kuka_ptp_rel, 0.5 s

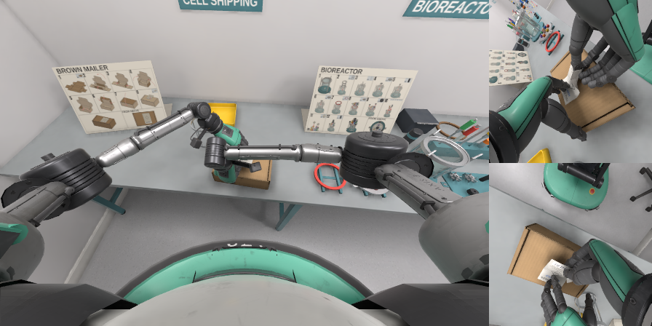R joints 63 11 -93 93 42 -88 -75, 422 24 111, 79 -27 -55, -52 18 -83, 0, tips 16 39 125, 22 52 126, 4 47 123, -12 47 121, -28 49 109. L joints 53 28 -66 75 82 -64 -69, 497 57 95, 16 8 -98, 17 98 10, 96, tips 15 12 123, 21 -106 124, 4 -106 126, -13 -107 122, -28 -105 102. Torso joints 359. Base. Head 0 54. Camera 84 1 624, 56 0 -83, 0 -100 0

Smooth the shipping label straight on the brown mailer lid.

R: PTP_REL {A1 -0.44, A2 -0.32, A3 -1.98, A4 5.79, A5 -0.68, A6 -3.26, A7 5.59}
R: GRIP(14.9)
R: SET_thumb({thumb_x -0.8, thumb_y -9.1, thumb_z -0.3})
R: SET_index({index_x 0.7, index_y 12.6, index_z -0.8})
R: SET_middle({middle_x -0.3, middle_y 12.0, middle_z 0.6})
R: SET_ring({ring_x 0.0, ring_y 11.2, ring_z 0.0})
R: SET_little({little_x 0.1, little_y 13.7, little_z -0.1})
L: PTP_REL {A1 0.02, A2 0.11, A3 0.06, A4 0.10, A5 0.07, A6 -0.05, A7 -0.02}
L: SET_middle({middle_x -1.0, middle_y 0.7, middle_z -0.4})
